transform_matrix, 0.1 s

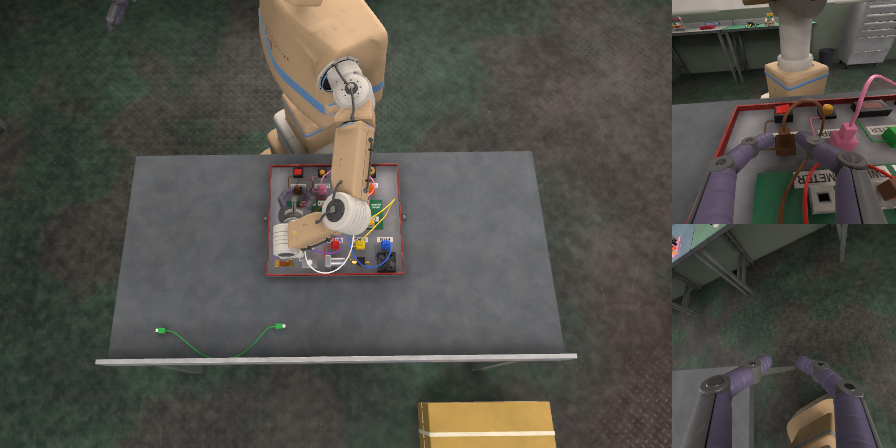R 465 -350 284, 59 2 -80, -53 -74 -41, 27, tips 0 -22 146, 0 22 146. L 223 281 45, -45 -77 -44, -86 51 -2, 23, tips 0 21 146, 0 -18 146. Base. Camera 417 872 1437, -17 -30 -94, -87 50 0
right matrix: 0.605 -0.531 0.594 0.465 -0.669 -0.743 0.018 -0.350 0.432 -0.408 -0.805 0.284; gripper: 0.027; thumb: 0.000 -0.022 0.146; index: 0.000 0.022 0.146
left matrix: -0.241 -0.857 -0.455 0.223 -0.373 0.514 -0.772 0.281 0.896 -0.016 -0.444 0.045; gripper: 0.023; thumb: 0.000 0.021 0.146; index: 0.000 -0.018 0.146
base: 0.000 0.000 0.000

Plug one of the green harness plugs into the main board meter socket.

right matrix: 0.605 -0.530 0.594 0.465 -0.669 -0.743 0.018 -0.350 0.432 -0.409 -0.804 0.284
left matrix: -0.262 -0.857 -0.444 0.230 -0.396 0.515 -0.760 0.294 0.880 -0.024 -0.474 0.068; gripper: 0.027; thumb: 0.000 0.023 0.146; index: 0.000 -0.021 0.147
